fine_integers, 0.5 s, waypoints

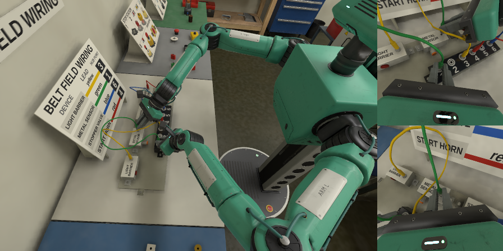R 764 37 926, 58 40 -71, 57 -82 0, 11. L 660 111 923, 59 -42 -70, -58 -81 0, 11. Base. Camera 577 527 1591, -5 -61 -79, -100 -2 7
76391,3742,92600,-25888,-8150,-10649,1095,66009,11088,92253,25648,-8248,10881,1096,0,0,0

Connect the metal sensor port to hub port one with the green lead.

76419,3610,90654,-25935,-8199,-10715,0,65987,11104,90477,25618,-8227,10939,0,0,24,-2
